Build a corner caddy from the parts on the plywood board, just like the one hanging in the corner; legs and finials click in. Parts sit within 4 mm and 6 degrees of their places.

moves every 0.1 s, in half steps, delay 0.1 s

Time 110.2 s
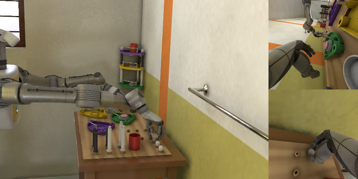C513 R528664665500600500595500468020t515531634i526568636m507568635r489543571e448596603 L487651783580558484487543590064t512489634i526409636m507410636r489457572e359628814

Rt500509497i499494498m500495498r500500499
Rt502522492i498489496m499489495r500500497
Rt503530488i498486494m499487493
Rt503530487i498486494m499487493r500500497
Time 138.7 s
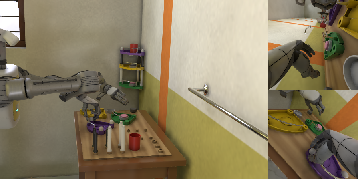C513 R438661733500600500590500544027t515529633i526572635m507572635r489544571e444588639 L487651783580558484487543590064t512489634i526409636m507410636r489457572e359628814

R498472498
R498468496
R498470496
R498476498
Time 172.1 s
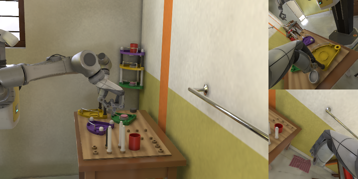C513 R478603569500600500598499519000t522548587i519551634m506547580r489543572e374567524 L446643795500600498507502600004t516464633i517437635m507452568r489454560e365594816

Lt503470487
Lt503470487
Lt503470487
Lt503470487
Lt503470487
Lt503470487
L498502502498500498500t503470487
L496506504496500498500t503470487
L496512502t503470487
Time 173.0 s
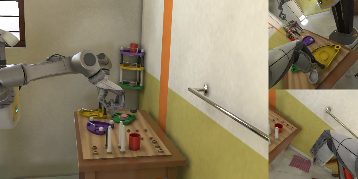C513 R478603569500600500598499519000t522548587i519551634m506547580r489543572e374567524 L446644795500600498507502600004t516464633i517437635m507452568r489454560e365594816

L498514500t503470487
L498516500t503471488
L498522500t503470487i506530485
Lt503470487
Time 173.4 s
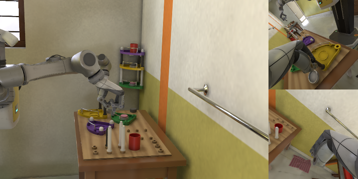C513 R477603569501600501598499519000t522548587i519551634m506547580r489543572e374567524 L446645795501600496507504600003t516464633i517437635m507452568r489454560e365595816

Lt503470487i506531485
Lt503470487
Lt503470487
Lt502477491i504524490
L498508502t500492498i501508498
L498498502t500501500i499500500
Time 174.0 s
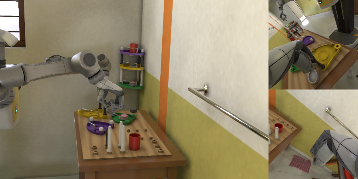C513 R477603569500600501598499519000t522548587i519551634m506547580r489543572e374567524 L446645795501600496507503600004t516464633i518437635m507452568r489454560e365595816

Li499500500
L498498500t500501500i500500499
Li500500499
Lt499503500i499498499
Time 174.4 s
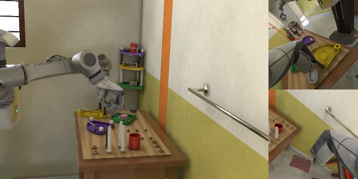C513 R478603570500600500598500519000t522548587i519551634m506547580r489543572e374567524 L446645795501600496507504600007t516466633i517434636m507452568r489454560e365595816

Lt499507500i499493500m500501503r500501503
L498496500t498509500i499489500m500500505r500501506
L498482500i500492500m500503506r500501507
L498464500m500501507r500501506
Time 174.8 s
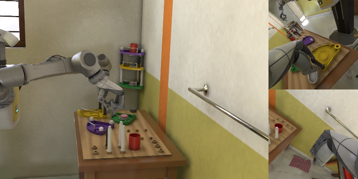C513 R478603569500600500598499519000t522548587i519551634m506547580r489543572e374567524 L446645795501600496507504600017t515472634i516427635m507452571r489455563e365595816

L498434496m500500507r500501505e506470495
L499410488500502500500r500501503e513464493
L502394462r500501502e515456489
L508396431500504500500t500500501m500500501
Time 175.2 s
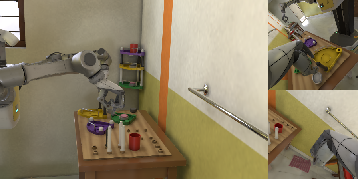C513 R478603570500600500598499519000t522548587i519551634m506547580r489543572e374566524 L446633794501600496507504600021t514476634i517423635m507453579r489456570e366590816

L513416400
L517442378500506502500
L518468368500506502500
L519482362498506500500e551496471
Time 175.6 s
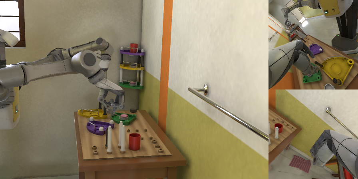C513 R478603569500600500598499519000t522548587i519551634m506547580r489543572e374567524 L449616776500600497510503599021t514476634i517423635m507453580r489457571e371583812

L517494362498506498500e557496466
L517496362498508498500e562498460
L517498362498508500500e570500451
L519498362498506500500
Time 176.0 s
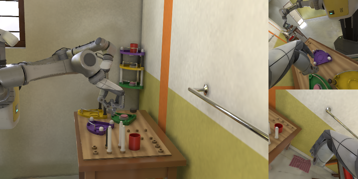C513 R478603569500600500598500519000t522548587i519551634m506547580r489543572e374567524 L453613747500600498515502599021t514476635i517423635m507453580r489457571e383582805

L519498362500506498500
L517498362500508498500e572502431
L517498362498508498500e571496423
L519498362498506498500e572494413
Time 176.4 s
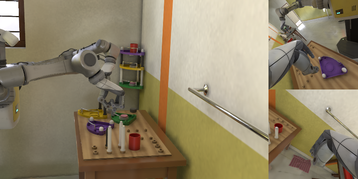C513 R478603569500600500598500519000t522548587i519551634m506547580r489543572e374566524 L457613718499600498520502598021t514476635i517423635m507453580r489457571e398582793

L519498362498506498500e568496407
L519498362498506498500e563494400
L519498362500506498500
L519500362500506498500
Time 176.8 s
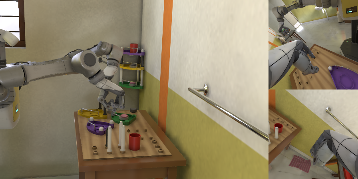C513 R478603569500600500598500519000t522548587i519551634m506547580r489543572e374567524 L462612689499600498525502597021t514476635i517423635m507453580r489457571e412579774

L519510364498506498500e545500381
L517524366498506498500
L517548378
L514572394498504496500
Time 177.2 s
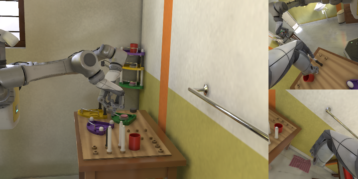C513 R478603569500600500598499519000t522548587i519551634m506547580r489543572e374567524 L466614660498600499530502595021t514476635i517423635m507453580r489457571e421579749

L511588429498504496500e517548430
L506592459e510550461
L501576486e507544485
L500550500500500498500
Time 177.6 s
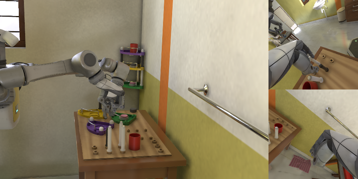C513 R478603569500600501598499519000t522548587i519551634m506547580r489543572e374566524 L468631644499600499532502595021t514476635i517423635m507453580r489457571e425587734

L498524502
L498508500
hold
hold
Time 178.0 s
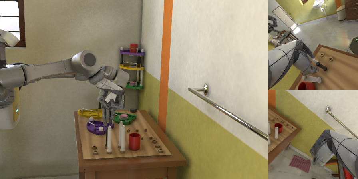C513 R478603569500600501598499519000t522548587i519551634m506547580r489543572e374567524 L469638643499600499532501595021t514476635i517423635m507453580r489457571e425591734

hold
hold
L496498502
L496498504
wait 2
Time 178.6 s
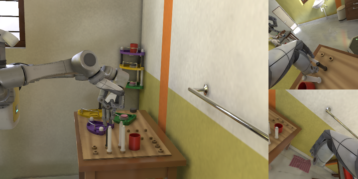C513 R478603569500600501598499519000t522548587i519551634m506547580r489543572e374567524 L469638643500600499532501595021t514476635i517423635m507453580r489457571e425591735

hold
L496520502t501495500i500502501
L496542502498500500500t501492500i499505501
L498548502t502490500i500508500
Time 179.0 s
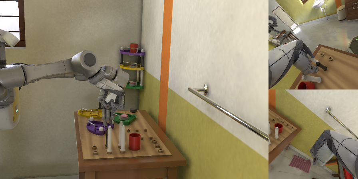C513 R478603569500600501598499519000t522548587i519551634m506547580r489543572e374567524 L469639643500600499532501595020t514474635i517423635m507453580r489457571e425592735

L498536502t502489500i501510500
L498522502t501495500i501507500
Lt501496500i500506500
L498500502t500494498i500508498
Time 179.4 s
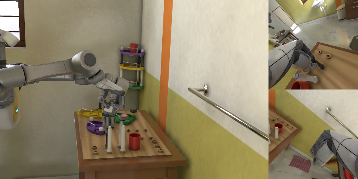C513 R478603569500600501598500519000t522548587i519551634m506547580r489543572e374567524 L469647644499600498532502595005t516464635i517432636m507453580r489457571e425598735

Lt502481493i503519493m500500497r500499498
Lt503471487i505527487r500500497
Lt502474489i504524489m500500496r500500497
Lt503474489i504525489m500500497r500500497
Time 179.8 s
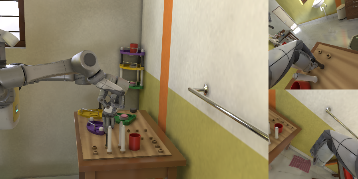C513 R478603569500600501598499519000t522548587i519551634m506547580r489543572e374567524 L469648644499600498532502595000t517461634i518437635m507453578r489456569e425598735

Lt503470487i506529487m500500497r500500497
Lt503469486i506530486m500500497r500500497
L496494502t503470486i506529486m500500497r500499497
L496492502t502473488i505527487m500500497r500499497
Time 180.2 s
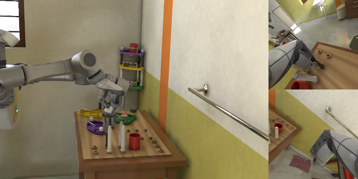C513 R478603569500600501598499519000t522548587i519551634m506547580r489543572e374567524 L469648644499600498532502595000t517460634i517436635m507453574r489456565e425598735

L498488500t502475490i505525489m500500497r500499497
L498486500t502477490i504524489m500500497
L496484500t502477491i505523490m500499497r500499498e503486492
L496484502t501478491
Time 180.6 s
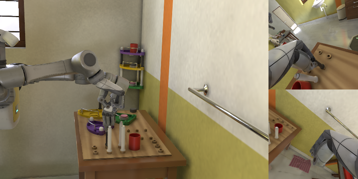C513 R478603569500600501598499519000t522548587i519551634m506547580r489543572e374567524 L469646643499600498532502595000t517460634i519436635m507453570r489455562e425597735

L498480502t502478491r500499499
L496472502t503482493i488518492
L495460507t504489496i487512495m500499499
L490438521500498500500t505491497i489511495
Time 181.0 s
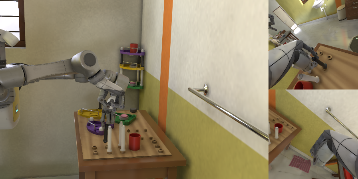C513 R478603569500600501598499519000t522548587i519551634m506547580r489543572e374567524 L469642644499600498532502595000t517459633i531438635m507452568r489454560e425594735

L484418542t505490497i496511496
L471414573500496500500t505488496i499510496e485454572
L460426602500496500500t506484495i501514496e475460601
L451448623500494502500t506481493i503518494e465474618
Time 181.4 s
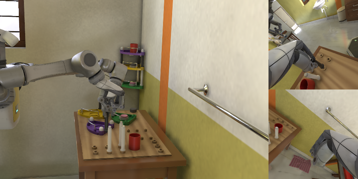C513 R478603569500600501598499519000t522548587i519551634m506547580r489543572e374566524 L466628652500600498531502595003t516462634i517434635m507451567r489454560e424586745

L448468631500494502500t506476491i504524491m500501501e455490623
L448484633500494502500t506475490i505526489e445496622
L448492633500494502500t506473489i505528488e437498617
L448496633500494504500t506474489
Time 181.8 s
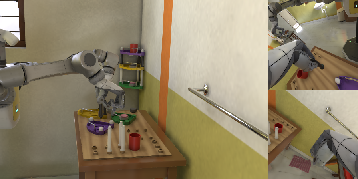C513 R478603569500600501598499519000t522548587i519551634m506547580r489543572e374566524 L456620678501600498526502596002t517461634i518433636m507452568r489454560e414582771

L446496634500494504500t506475490
L447496636500494502500t506475490e417502596
L447496636502492502500t507475490e408494589
L447494636502492504500t507475490i501527488e401492582
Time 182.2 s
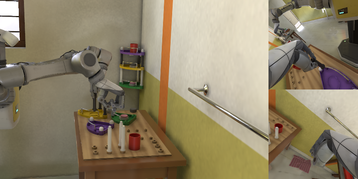C513 R478603569500600501598499519000t522548587i519551634m506547580r489543572e374567524 L445619705501600497522503598002t517461634i520434636m507452568r489454560e397583794

L446496634500494504500t507475490
L448496633500494502500t507476490
L449498635502494502500t508475490i499527488
L447498636502494502500t508475490e396486544
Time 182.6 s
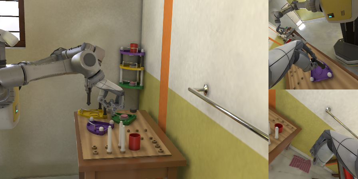C513 R478603569500600501598499519000t522548587i519551634m506547580r489543572e374567524 L435618732501600497516503599002t517461634i523434636m507452568r489454560e374582810

L447498636500494502500t508474489e393482536
L447504636500492502500t509474490i505525490e398484528
L448516631t509475490e409488519
L452538625502496502500t508475490i502526489
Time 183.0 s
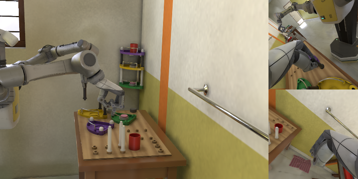C513 R478603569500600501598499519000t522548587i519551634m506547580r489543572e374567524 L424618760501600497511503599002t517461634i519434636m507452568r489454560e351579819

L456560613502494502500t508477490i495528487
L468582581t509477491
L479590552502498502500t510477491i495527488
L490574523t511476490i502524490
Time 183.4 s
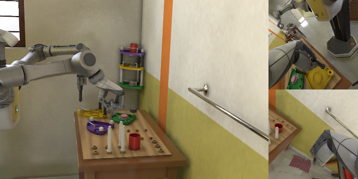C513 R478603570501600501598499519000t522548587i519551634m506547580r489543572e374567524 L415629782500600497508503600002t517462634i520434636m507452568r489454560e336578821

L497548506t511476490i503523491
L498524500t511477491i500524490
Lt511477491i497527488
L498500500500498500500t509483494i499520492m500499499
